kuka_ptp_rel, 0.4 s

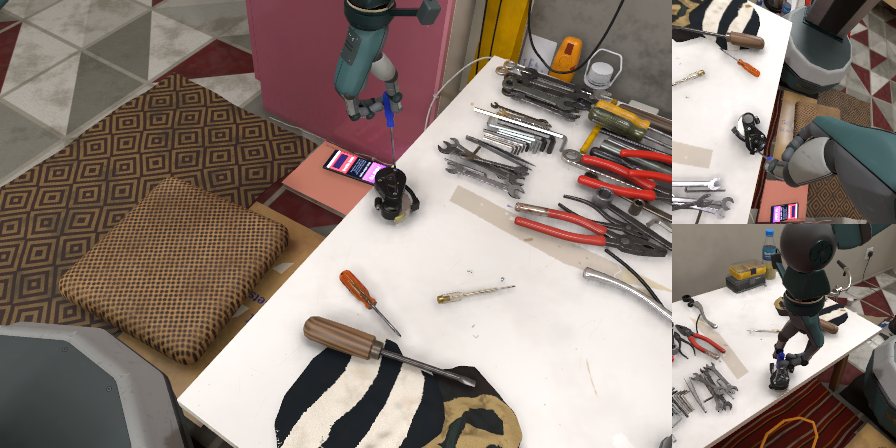R joints 17 59 59 64 -168, 683 -219 541, 49 -29 -82, -72 40 -57, 0, tips 28 42 123, 18 60 107, 4 48 120. Torso joints 286. Camera 80 -556 1086, 53 37 -76, 58 -82 0

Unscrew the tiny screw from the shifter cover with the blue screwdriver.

PTP_REL {A1 -0.21, A2 -1.11, A3 0.88, A4 -0.88, A5 5.45}
